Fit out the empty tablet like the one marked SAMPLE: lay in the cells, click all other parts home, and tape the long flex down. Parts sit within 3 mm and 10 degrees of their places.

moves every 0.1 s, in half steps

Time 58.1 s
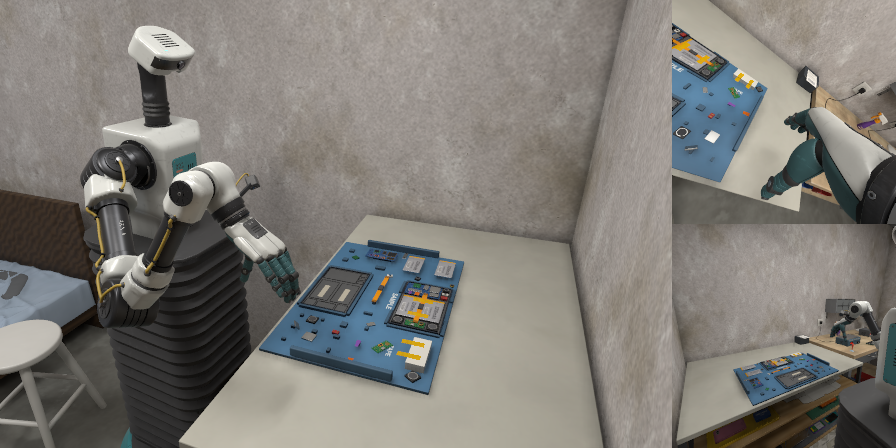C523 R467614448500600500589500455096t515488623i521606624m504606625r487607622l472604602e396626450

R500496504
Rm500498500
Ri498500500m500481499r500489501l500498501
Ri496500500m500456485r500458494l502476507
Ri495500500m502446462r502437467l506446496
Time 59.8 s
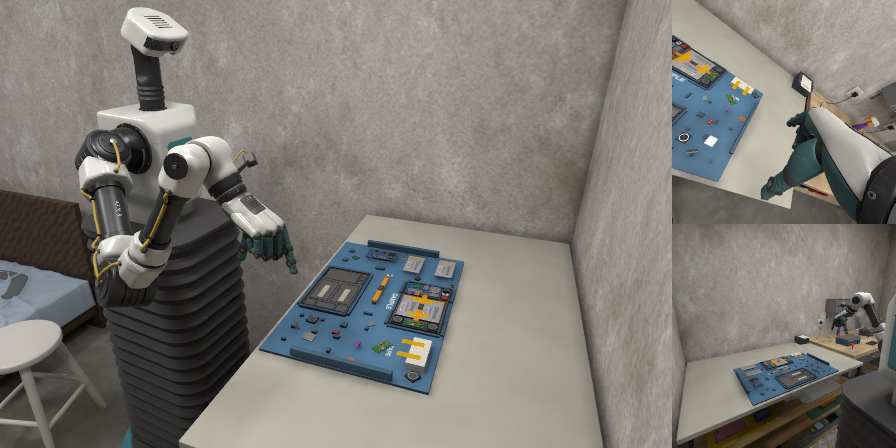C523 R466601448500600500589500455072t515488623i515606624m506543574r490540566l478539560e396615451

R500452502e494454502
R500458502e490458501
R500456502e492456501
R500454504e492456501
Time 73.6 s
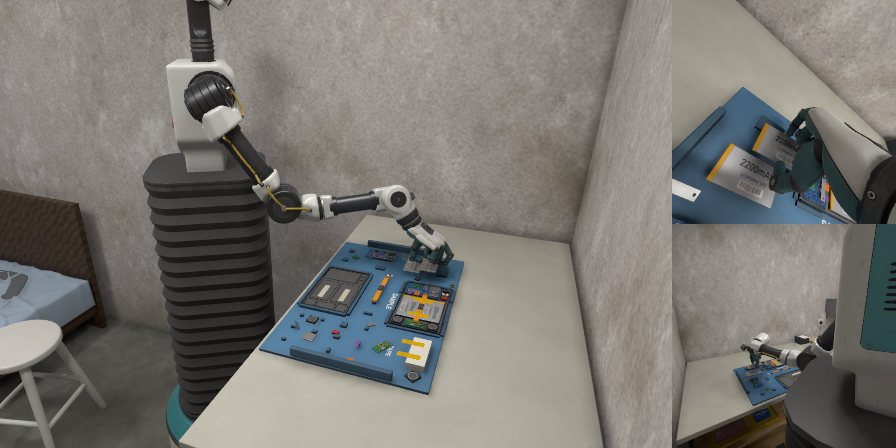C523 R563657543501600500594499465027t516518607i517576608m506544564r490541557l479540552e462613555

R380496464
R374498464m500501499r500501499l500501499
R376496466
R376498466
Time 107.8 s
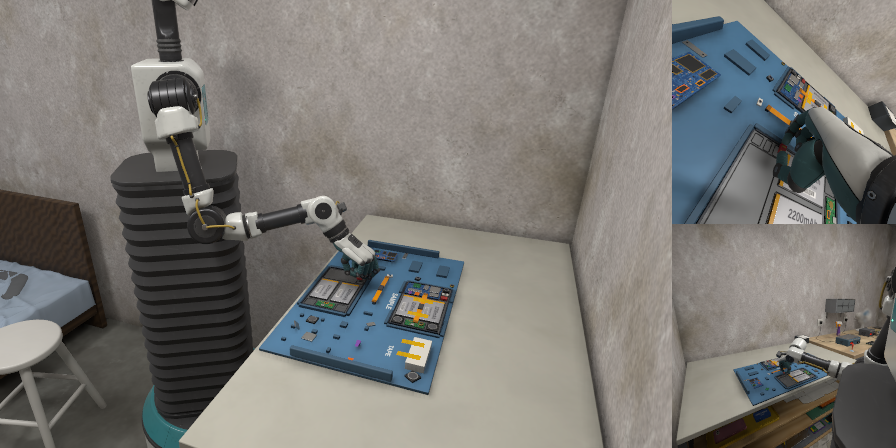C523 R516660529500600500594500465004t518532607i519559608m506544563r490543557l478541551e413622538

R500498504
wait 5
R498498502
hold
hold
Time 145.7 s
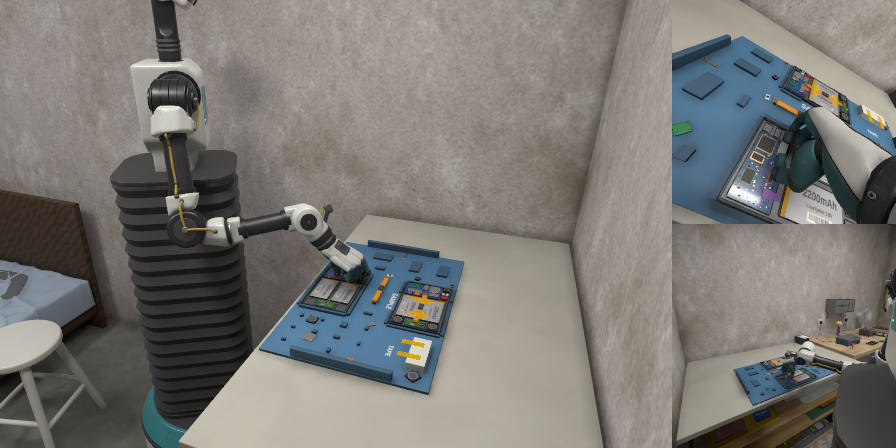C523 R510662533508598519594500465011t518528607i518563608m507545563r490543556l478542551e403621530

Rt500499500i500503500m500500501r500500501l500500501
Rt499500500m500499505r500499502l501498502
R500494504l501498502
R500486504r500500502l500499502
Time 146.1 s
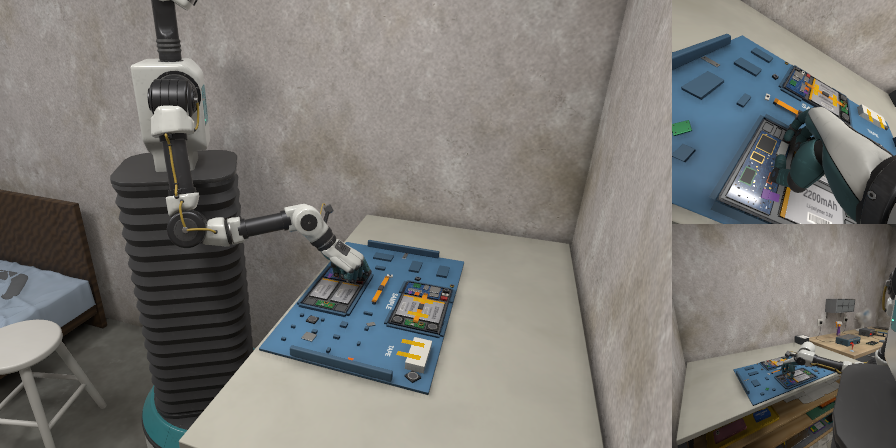C523 R510662533508598519594500465013t518527607i518566608m507544567r490542558l479540553e403621530

R494482504496500506500t500501500m500500503r500499504l500500503
R484486505487498513500m500500504r500499504l500500503
R476494506479498521500m500500505r500499505l501499504
R473500508477500523500r500499503
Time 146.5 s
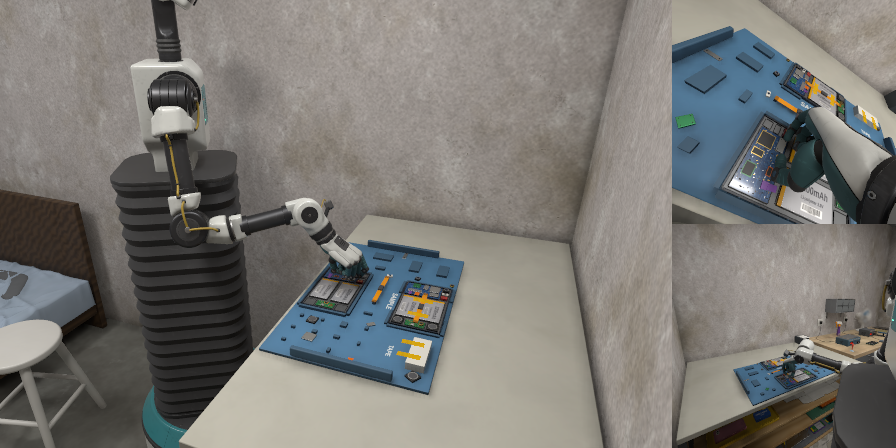C523 R507660533500599512594504465013t518528607i518566608m507544572r490541563l478539557e404622533

R479502509481500519500m500500502r500500502
R488506505m500500501r500500502l500500502
R496512502
R498520498500500504500
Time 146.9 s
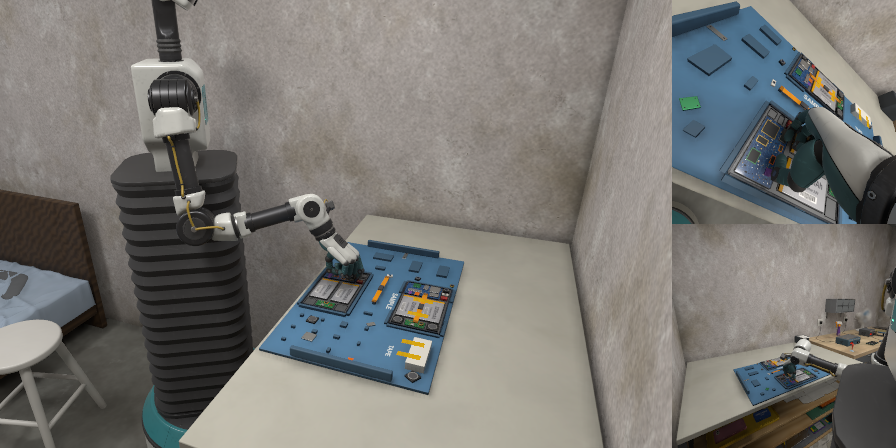C523 R504662533492600503593509465012t518528607i518566608m507544574r490540566l479539559e406623538

R498528498499500508500
R494538500501502510500i499502501
R490542501501502510500i498503503
Ri498505506
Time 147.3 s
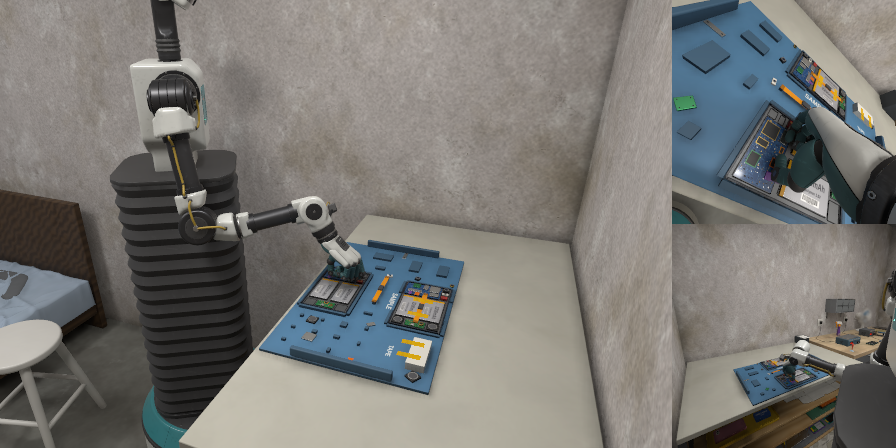C523 R505663533491600503593510464010t518528607i519562601m507544574r490540566l479539560e408623539

Ri498507509
Ri497508510
Ri497509511
R488534501t499496500i496515511
R488518503502500506500i495517511
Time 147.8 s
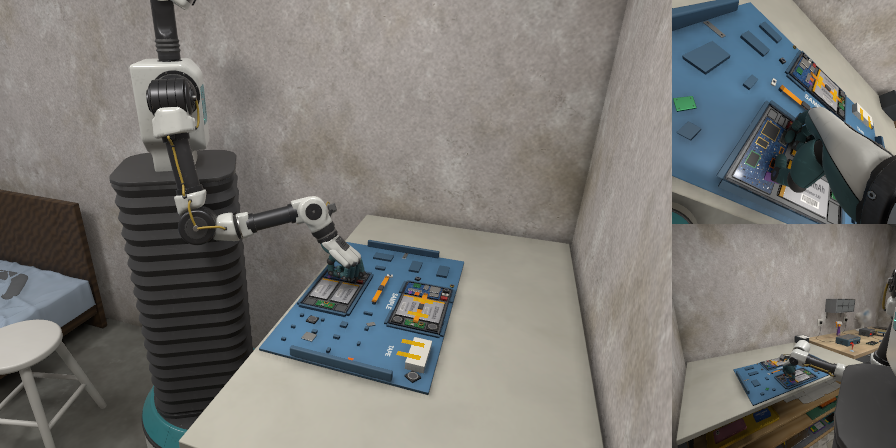C523 R505663533491600503593509464011t517527607i519561603m507544574r490540566l479539560e408623539

R490502503500500502500i495519511
R494494502500500500500i496519509
R498490500i496517506m500500501
R500482500500500502500i497514504
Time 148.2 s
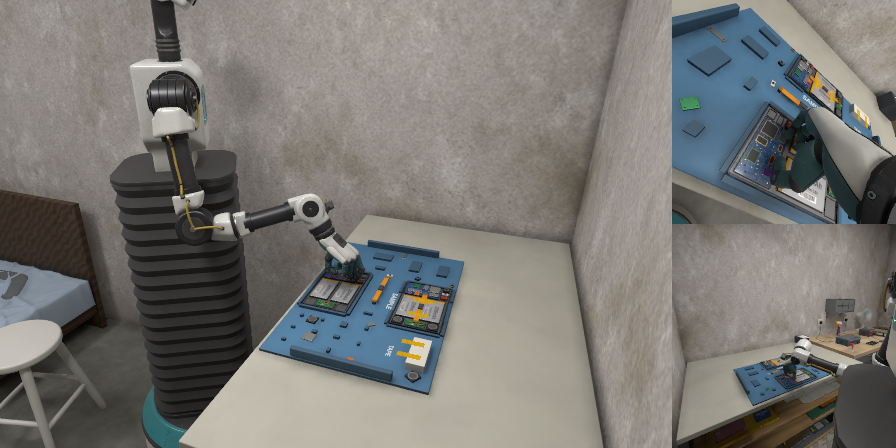C523 R504661533493600503593508465020t517524607i516574611m507544574r490540566l479539560e406623538

R500474500500498502500i498509502
R496476494500492500500i499503499
R491482485500484500500i501491496
R484494467500470500500i502488495
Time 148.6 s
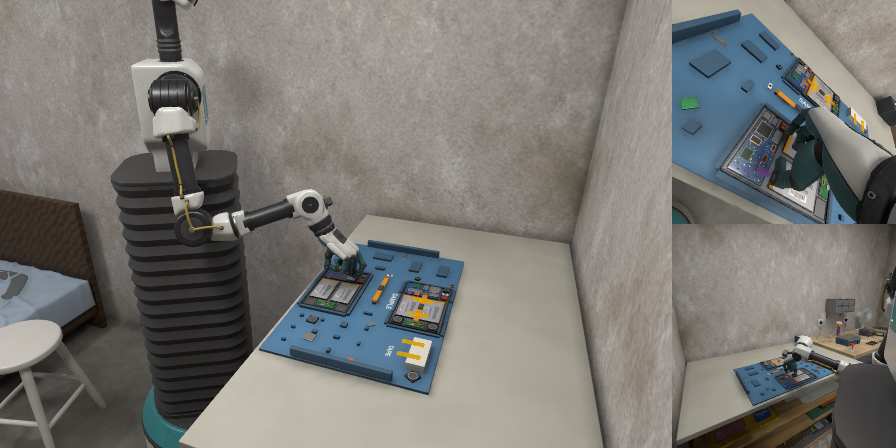C523 R503657532492600502595508470023t517524607i515579611m507544575r490540566l479539560e405622534

R479496453500456498500
R472498436500442496500
R466496428500434496500
R467496424500430496500
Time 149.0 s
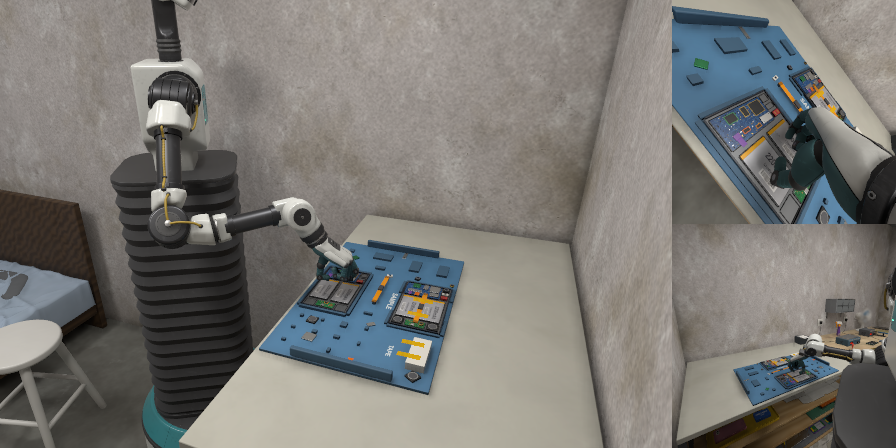C523 R498657519493600499600507506018t517524607i517570608m507544575r490540566l479539560e398609507

R467496426502430496500
R470496434502436496500
R476496440502444496500
R477496444502450496500
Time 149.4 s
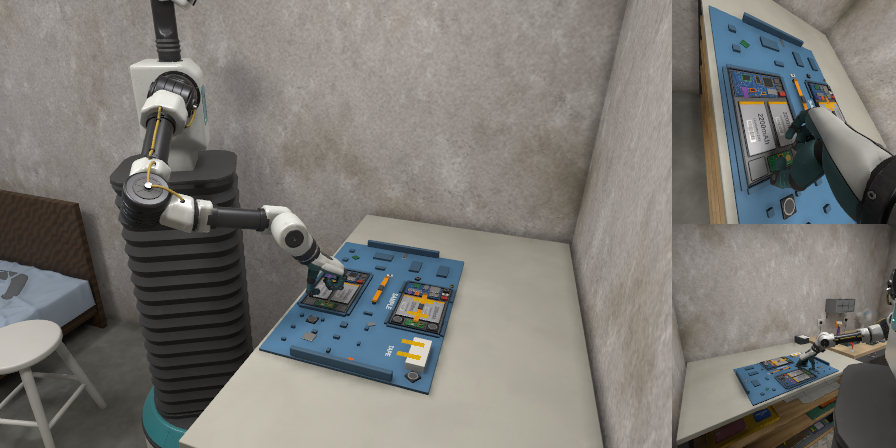C523 R492657505497600498587504549018t517524607i517570608m507544575r490540566l479539560e398582484

R477496444502452498500
R477496444502450498500
R477498446504450498500
R477504446504448498500
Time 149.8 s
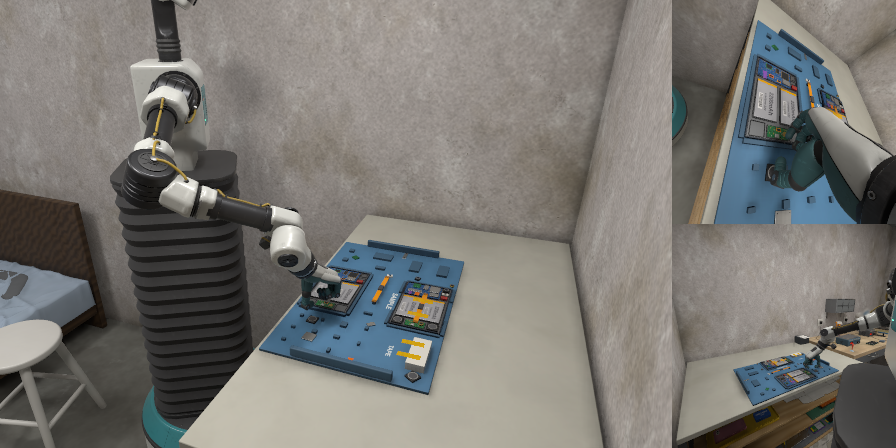C523 R488657493499600498566502575018t517524607i517570608m507544575r490540566l479539560e404570480

R477510454504454498500
R482512467502464500500
R489508481500478500500
R494504494
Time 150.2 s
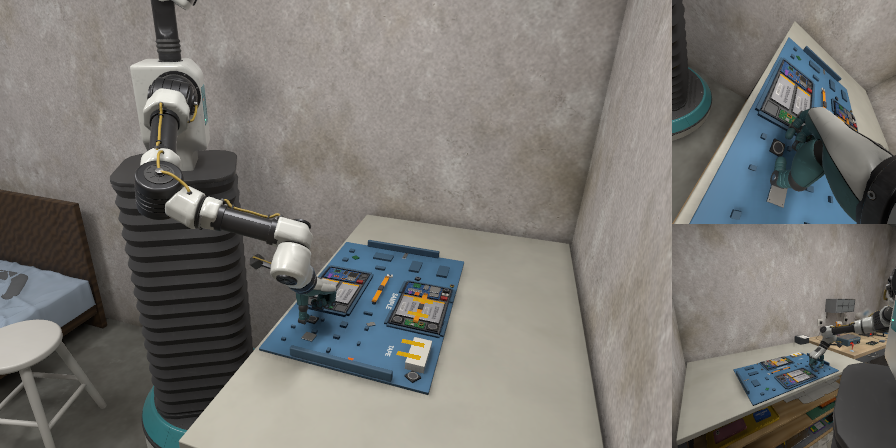C523 R485660486500600500545500589018t517524607i517570608m507544575r490540566l479539560e407578483

R496498500500496500500
hold
R500496504
R500498504
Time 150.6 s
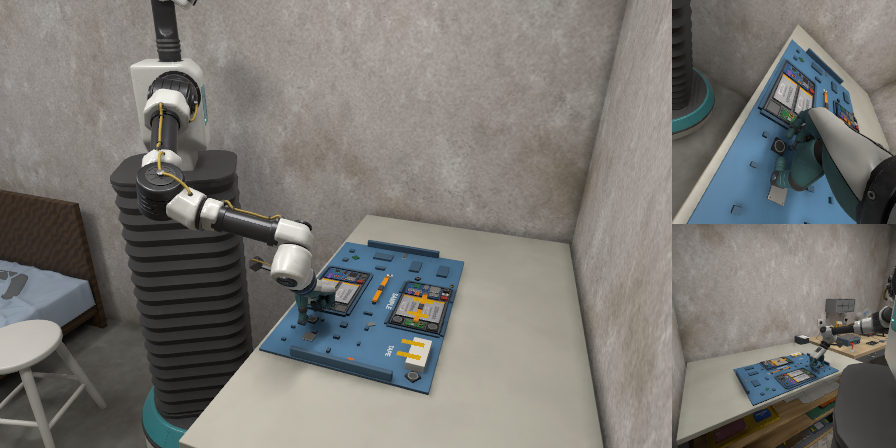C523 R485660485500600500543500590018t517524607i517570608m507544575r490540566l479539560e408578484

R501506508
R503514512
R503518514
R503516510
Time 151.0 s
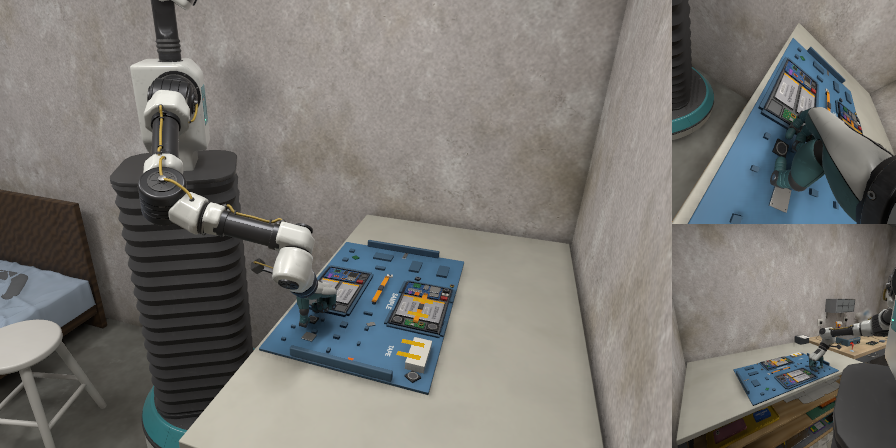C523 R485663487500600500543499590018t517524607i517570608m507544575r490540566l479539560e408582485

R500510504
R500502502
hold
hold
R500498502t501503500i501495500
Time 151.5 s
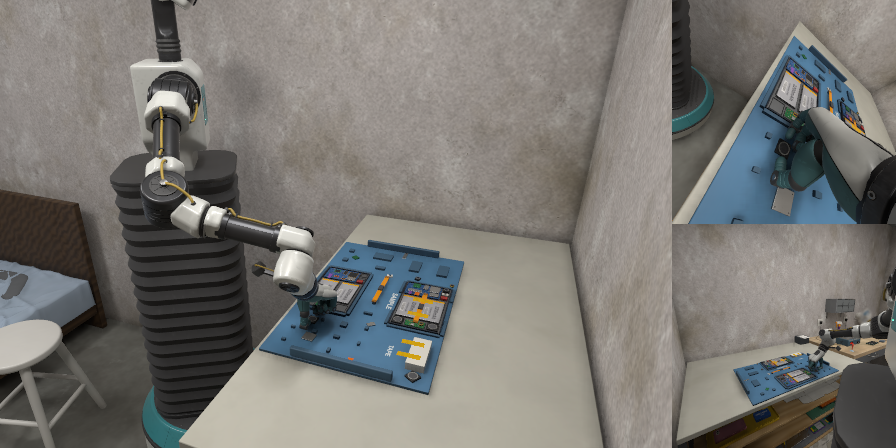C523 R485664487500600500543499590018t517524607i517570608m507544575r490540566l479539560e408584487

hold
Ri501495500
Rt500503499i500495500
Ri500495500
Rt500499500i500499500
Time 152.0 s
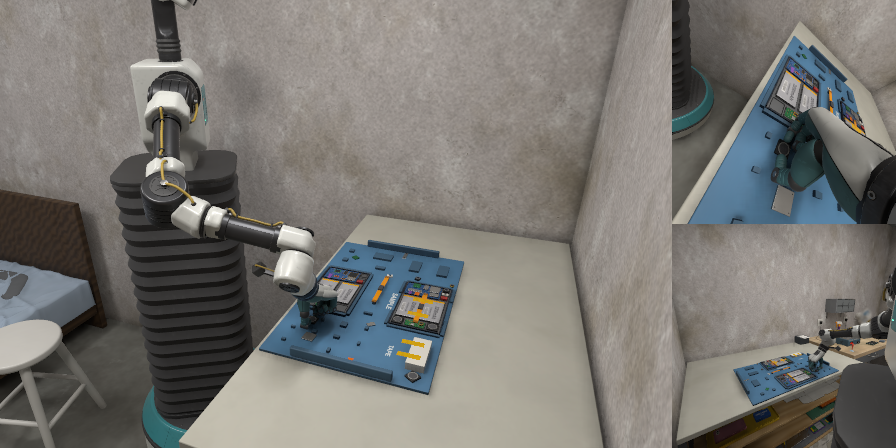C523 R485665487500600500543500590011t517527607i518563608m507544575r490540566l479539560e408584487

Rt500503499i501497498m500500499r500500499l500500499
Rm500500497r500500497l500500498
Rt501504498i501495498l501500497
R498494504t500504498m500500497r500500497
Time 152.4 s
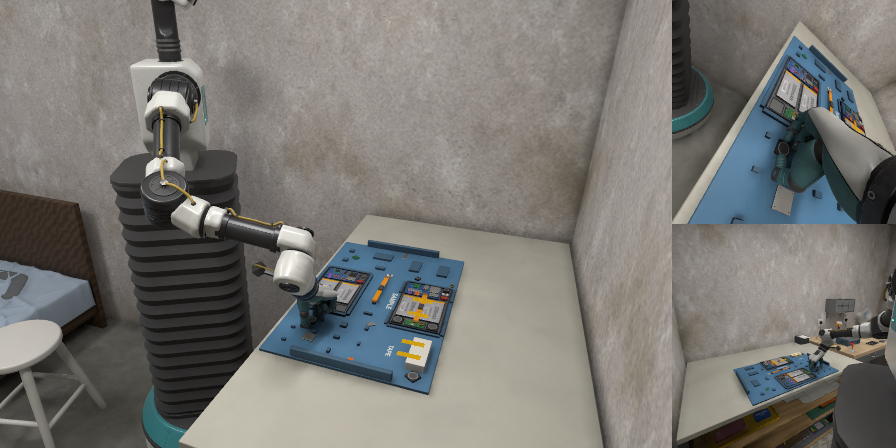C523 R485664487500600500543500590011t518528607i518564608m507544572r490540564l479539558e408584487

R498490504t500505498i501493497m500500497l501501498
R500480502m500500497r500501498l500501498
R500470502
R500460502t500507497i501491496m500500497r500501498l500501498
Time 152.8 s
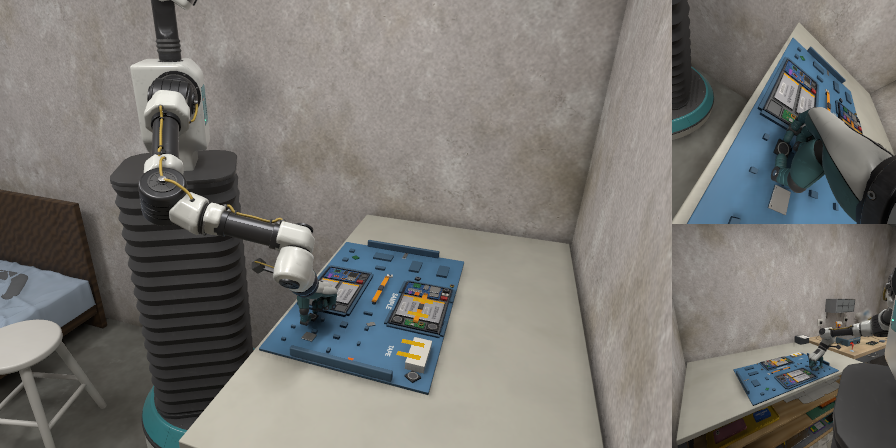C523 R485662487500600500544500590011t518528607i518564608m507544569r490541561l479540555e408581485

R498456502
R500468502t500509496i502490496r500501498l500501498
Ri502489495m500501498r499501498
R500496504
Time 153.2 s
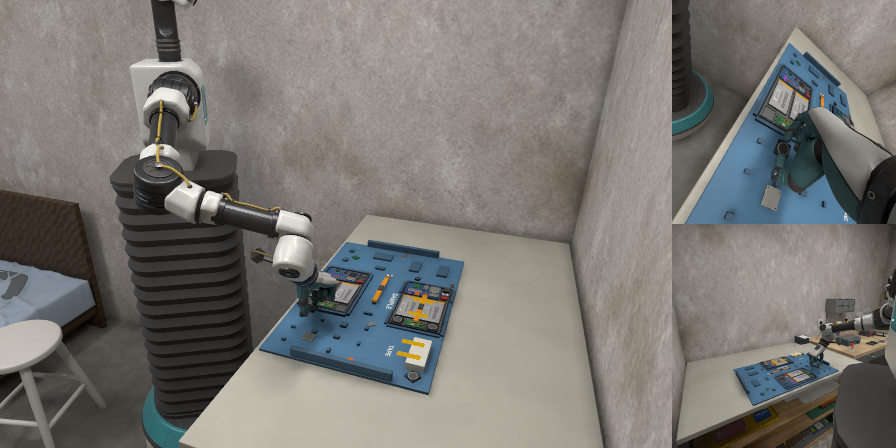C523 R485656487500600500543500590011t518528607i518563608m507544566r490542559l478541553e407574482

Rt501511495i502488494m500501498r500501498l500500499
hold
hold
hold
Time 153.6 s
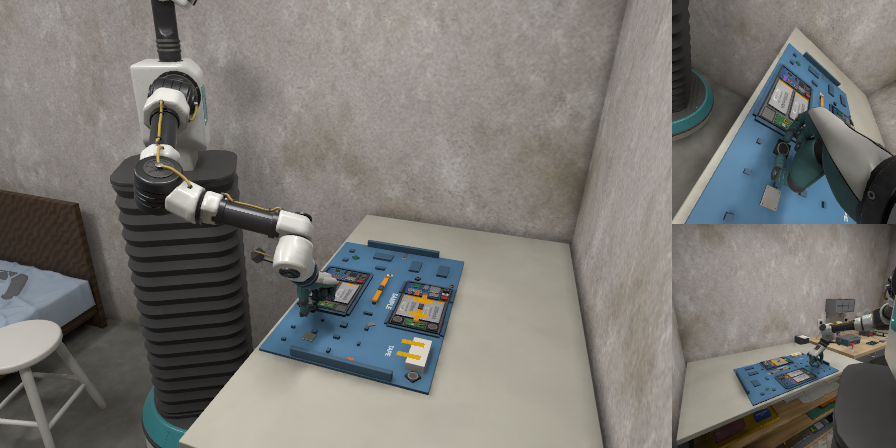C523 R485656487500600500543500590011t518528607i518563608m507545564r490543557l478541552e407574482

R498494502
Rt500512494m500500499r500500499l500501499
hold
hold
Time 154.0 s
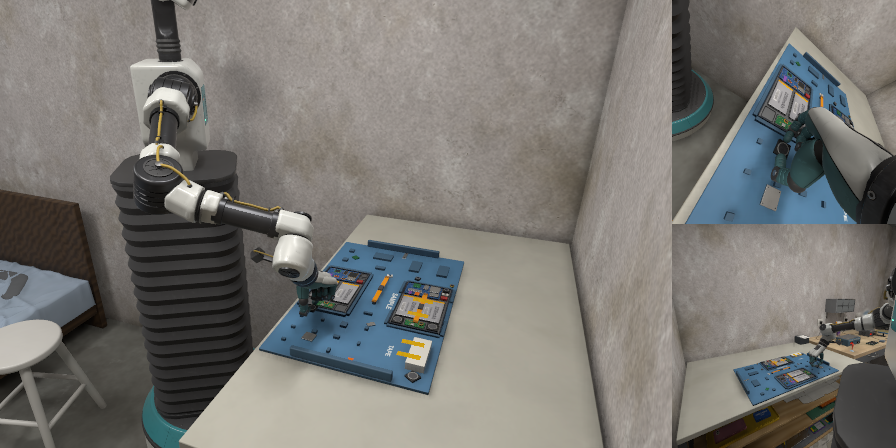C523 R485656487500600500544500590011t518528607i518563608m507545563r490543556l478542551e407574481

hold
B498498502
B496496505
B494494508
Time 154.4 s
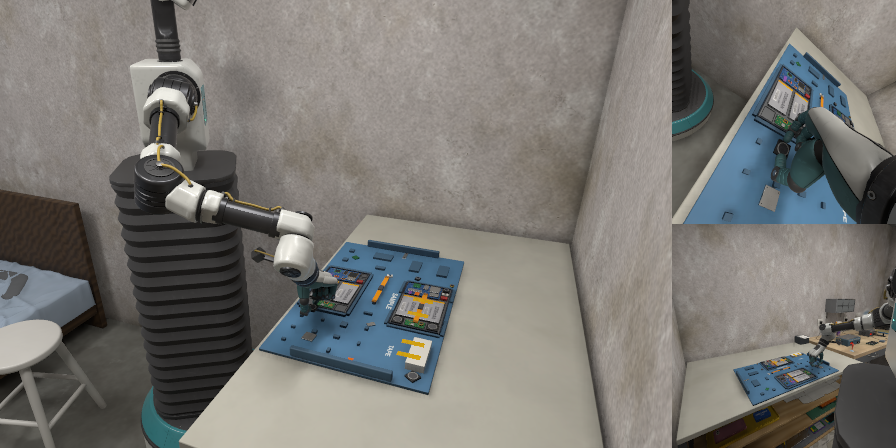C523 R486656487500600500543500590011t518528607i518563608m507545563r490543556l478542551e407574481

B492493510
B490491513
B488488516
B486486518
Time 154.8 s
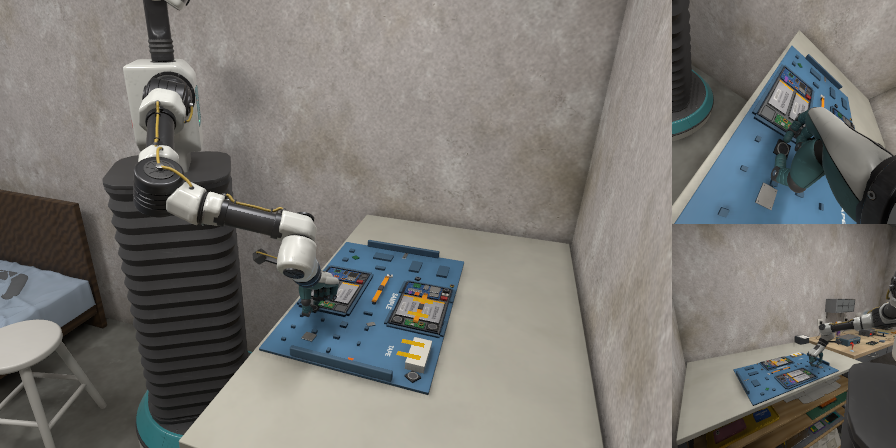C523 R486656487500600500539500592011t518528607i518563608m507545563r490543556l478542551e409574478

B484484520
B483483523
B481481526
B479479528
